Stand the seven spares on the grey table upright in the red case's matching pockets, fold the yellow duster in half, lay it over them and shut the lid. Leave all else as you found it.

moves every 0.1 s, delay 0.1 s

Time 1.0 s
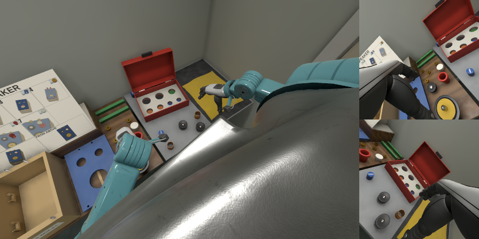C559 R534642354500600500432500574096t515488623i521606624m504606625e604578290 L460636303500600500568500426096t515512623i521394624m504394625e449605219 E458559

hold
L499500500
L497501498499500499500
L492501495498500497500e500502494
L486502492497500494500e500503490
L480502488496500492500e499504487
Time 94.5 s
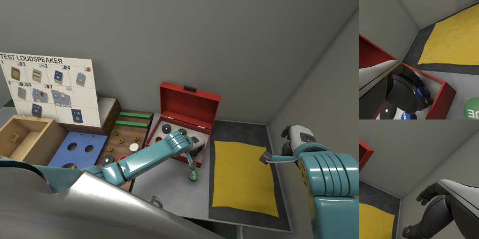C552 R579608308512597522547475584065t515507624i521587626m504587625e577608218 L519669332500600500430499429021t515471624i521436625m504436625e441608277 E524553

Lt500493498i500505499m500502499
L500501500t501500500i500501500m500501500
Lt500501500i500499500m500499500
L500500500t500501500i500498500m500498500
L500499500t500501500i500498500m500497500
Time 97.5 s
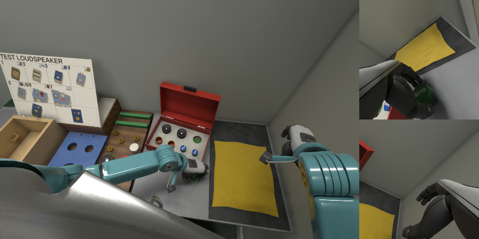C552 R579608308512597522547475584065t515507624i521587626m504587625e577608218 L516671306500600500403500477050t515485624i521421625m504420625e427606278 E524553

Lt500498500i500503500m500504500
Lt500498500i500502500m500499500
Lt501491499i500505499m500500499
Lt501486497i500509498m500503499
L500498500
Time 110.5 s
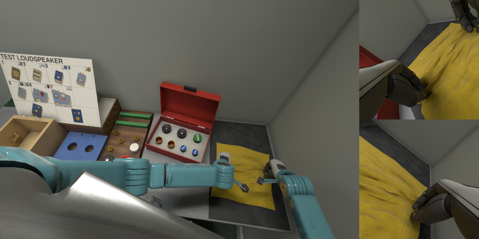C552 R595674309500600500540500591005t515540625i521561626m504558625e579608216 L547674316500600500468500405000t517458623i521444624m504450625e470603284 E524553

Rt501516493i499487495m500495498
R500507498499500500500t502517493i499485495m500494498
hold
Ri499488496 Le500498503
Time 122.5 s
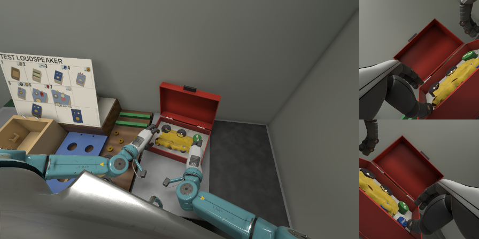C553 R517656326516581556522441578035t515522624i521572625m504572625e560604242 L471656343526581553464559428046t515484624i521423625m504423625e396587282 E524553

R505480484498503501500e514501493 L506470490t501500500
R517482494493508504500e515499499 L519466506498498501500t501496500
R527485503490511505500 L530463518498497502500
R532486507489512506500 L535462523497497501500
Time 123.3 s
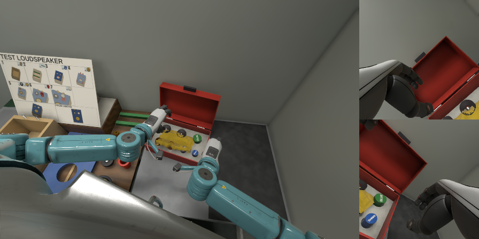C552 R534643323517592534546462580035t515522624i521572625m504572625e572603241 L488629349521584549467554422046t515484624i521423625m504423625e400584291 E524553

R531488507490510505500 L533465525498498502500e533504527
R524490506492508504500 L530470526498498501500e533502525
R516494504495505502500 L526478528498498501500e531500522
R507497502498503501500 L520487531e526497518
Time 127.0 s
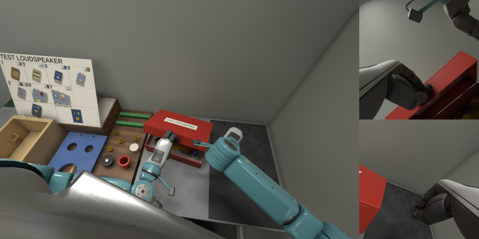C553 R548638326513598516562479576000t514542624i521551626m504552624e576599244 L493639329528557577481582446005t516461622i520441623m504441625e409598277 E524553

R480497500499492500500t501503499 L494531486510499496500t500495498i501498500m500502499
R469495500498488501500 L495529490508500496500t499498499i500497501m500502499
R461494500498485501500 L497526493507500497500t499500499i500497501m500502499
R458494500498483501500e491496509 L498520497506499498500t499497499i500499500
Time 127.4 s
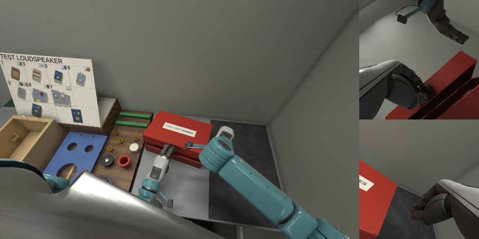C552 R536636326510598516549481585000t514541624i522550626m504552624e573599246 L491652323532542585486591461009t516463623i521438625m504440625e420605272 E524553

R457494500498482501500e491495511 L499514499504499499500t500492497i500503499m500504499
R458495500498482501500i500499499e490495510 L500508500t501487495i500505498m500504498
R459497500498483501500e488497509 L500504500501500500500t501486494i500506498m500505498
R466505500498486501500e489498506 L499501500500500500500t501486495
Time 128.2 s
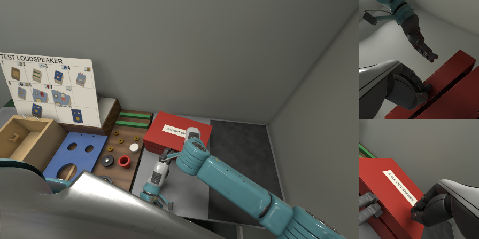C552 R511641326503599514517486598000t514540624i522548625m504552624e565598251 L491656323531538587487593465006t516461622i521440623m505440625e426607271 E524553

R500519500t501504499e501499501 L500501500t501484494i500505499
R500514500e504496505 L500503500500500500500
R501511500e504496505 L500504500501500500500t501487495i500504499
R501512499t502509497i500498499m500498500e502498503 L500503500t501488496i500503499m500507498
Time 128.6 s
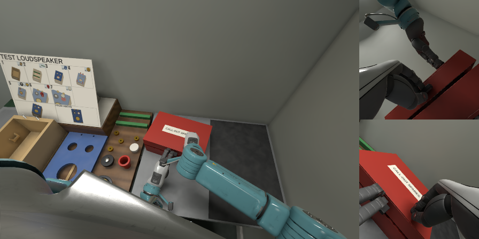C552 R511648326503599514517486598000t513540624i522548625m504552624e565598251 L491657323531537587487593465006t516461623i521440624m505440625e426607271 E524553

R501514500t504522490i499489494m500494497e501499502 Lt500490496i500501499m500506498
R502513500t506533482i498481489m501489495e500500501 Lt500492497i500499500m500505498
Rt506531482i497483489m501490494 Lt500493497i500498501m500503499
Rt506527484i497488491 Lt500494497i500500501
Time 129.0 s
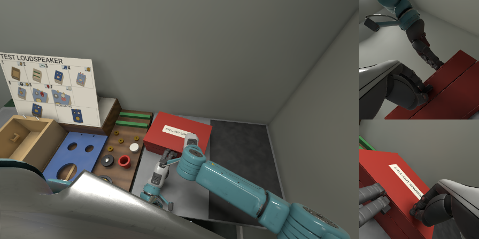C552 R511650326502599514517485597000t513548621i521542623m504551623e565597253 L491658323531537588487593466008t516463623i521440624m505441625e428608270 E524553

Rt506526485i499486491 Lt501490497i500502500
hold
Rt507526486m501490496 Lt501488496i500502499m500503499
Ri499485492 Lt500490497
Lt500491497i500499500m500502499
Rt508527485i499484491 Lt500492498m500502500
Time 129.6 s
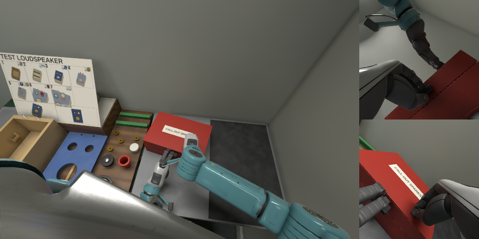C552 R511650326502599515517485597000t512549620i520543622m504552623e565597253 L491658323531537588487593466007t516464624i521441624m504441625e427608270 E524553

Rt506520489i500489494m500492497 Lt500493498
Rt504513493i501494497m500495498
Rt503506497i502499500m500498500 Lt500494498i500499500m500501499
Rt501498500i502504502m500501502 Lt500495499i500498501
R503504499t500495501i500508504m499503503 Lt500498499i500499500m500501500
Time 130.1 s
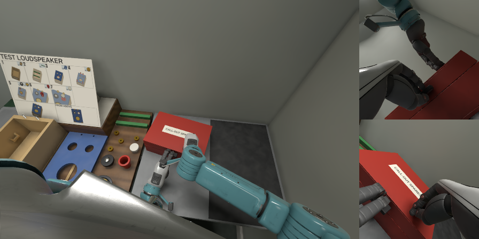C552 R511650326502599515517485597000t513549620i523542622m503551623e565597253 L491657323531537588487593466009t516465624i521440624m504442626e427608270 E524553

R503500500t499486502i502515505m498512503 L499499500t500499500i500501500m500500501
R503493500t500476502i502525504m498519503 L499500498t500500499i500500499m500499501
R502484500500500500500t500473502i502525502m499521502 L498500494t500501500i500499500m500497500
R501476499i501518500m501514500 L496500489t500501500i500497500m500497500
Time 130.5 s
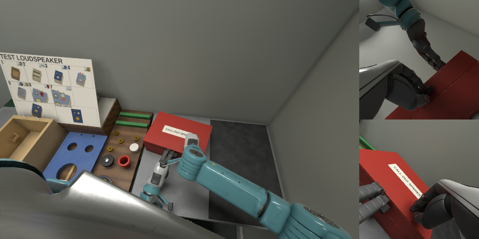C553 R511649325503599514517486598007t512537622i524556627m502562626e566597253 L491657323531537588487593466011t516467624i521440624m504442626e427608270 E524553

R503472496t501492500i499509498m502506499 L494499484t500502500i500497501m500496500
R507472491t501498501i498503499 L493496482t499509500i500490501m500489500
R512475485t502500501e518497498 L491492481t499512500i500488501m500488499
R514480480i498500500 L489487483
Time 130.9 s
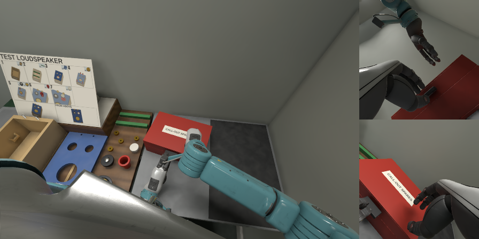C552 R513638324502599514517486598039t513520623i524574626m503575626e570596253 L489656317531537587487593465019t516470624i521435625m504436626e424607267 E524553

R515483479 L489481486i500497500
R514485481m501499499 L489478490
R512487484i499500499 L490478493
R509490487t501500500 L493481496
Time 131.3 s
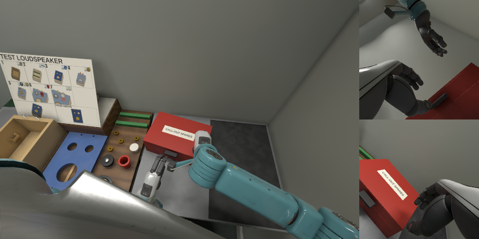C552 R519629315502599514517485598039t514520624i522574626m504574625e579596249 L484648310531537587487593465037t515479624i521427625m504427625e413603266 E524553

R507493491 L495487498
R504496494 L497493499
L499497500
L500499500
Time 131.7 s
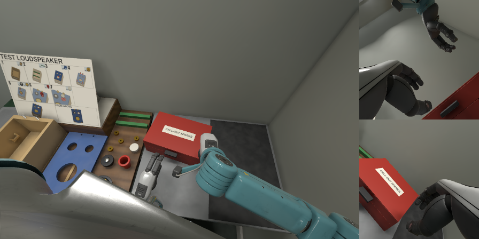C552 R522627311503599514517486598039t515520624i521574625m504573625e581596248 L482643309531537587487593465038t515479624i521427625m504427625e409601267 E524553

hold
R500500500
hold
hold
L500501500
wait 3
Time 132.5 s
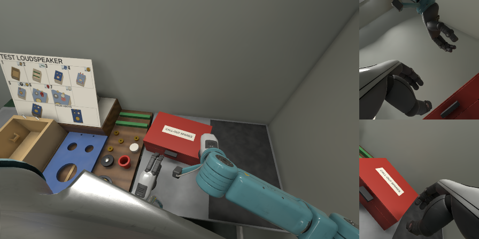C552 R522627311503599514517486598039t515520624i521574625m504573625e581596248 L482643309531537588487593465038t515479624i521427625m504427625e410601266 E524553

hold
hold
hold
hold
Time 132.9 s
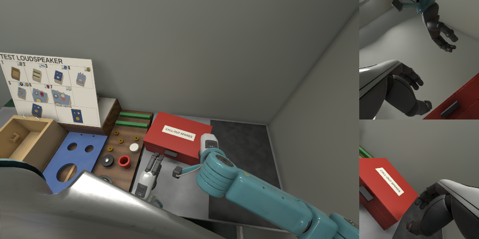C552 R522627311503599514517486598039t515520624i521574625m504573625e581596248 L482643309531537588487593465038t515479624i521427625m504427625e410601267 E524553

hold
hold
hold
hold
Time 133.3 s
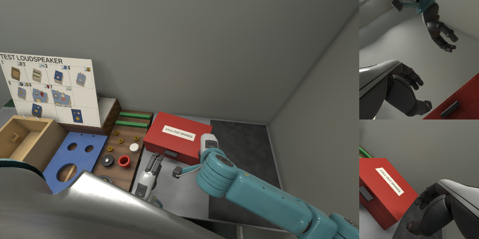C552 R522627311503599514517486598039t515520624i521574625m504573625e581596248 L482643309531537588487593465038t515479624i521427625m504427625e410601267 E524553

done
